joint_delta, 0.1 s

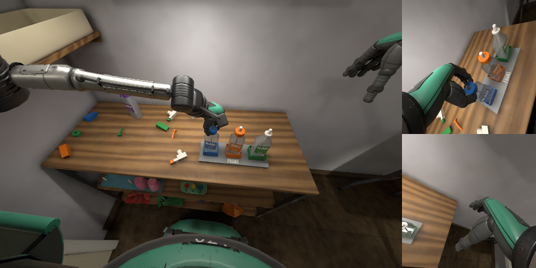R joints 72 79 -40 117 71 -89 42, 477 -352 356, 0 0 -100, 98 -18 0, 96, tips 15 -12 123, 21 106 124, 4 106 125, -13 107 122, -28 104 102. L joints 105 39 -108 119 60 -51 55, 450 5 169, 0 1 -100, -79 61 1, 29, tips 16 -24 124, 23 -68 125, 5 -68 126, -10 -40 59, -21 -40 53. Torso joints 258. Base. Camera 127 9 545, 62 8 -78, 11 -99 -1

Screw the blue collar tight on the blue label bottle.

R500499500500499500500500t500500500 L512516482445712615134485t499484496i499506498m500507498r500499499l500499499 B500500500
